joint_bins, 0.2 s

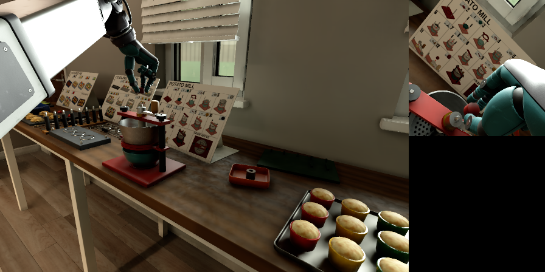R joints -31 115 193 -19 -83 31, 686 326 266, 0 1 -100, 100 -5 0, 13, tips 14 33 122, 24 61 122, 6 60 122, -8 29 64, -17 31 56. Torso joints 545. Base. Camera 229 -182 331, 81 49 -30, 53 -85 4

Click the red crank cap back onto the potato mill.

128 128 128 128 128 128 0 128 128 128 128 128 128 128 129 129 128 128 129 128 128 128 128 128 128 128
